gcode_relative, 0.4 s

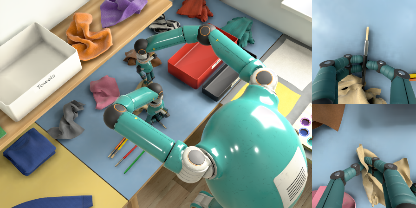R 632 -111 30, -3 1 -100, -100 1 3, 0, tips 0 -5 143, 12 6 145, -12 6 145. L 451 22 -2, 1 -1 -100, 10 99 -1, 6, tips 0 13 128, 12 -10 130, -12 -10 130. Base. Camera -264 768 1614, 39 -41 -82, -76 -65 -4

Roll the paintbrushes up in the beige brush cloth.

T2 G91 G1 X-0.8 Y-0.4 Z0.8 A0.0 B0.0 C0.0 S2.3
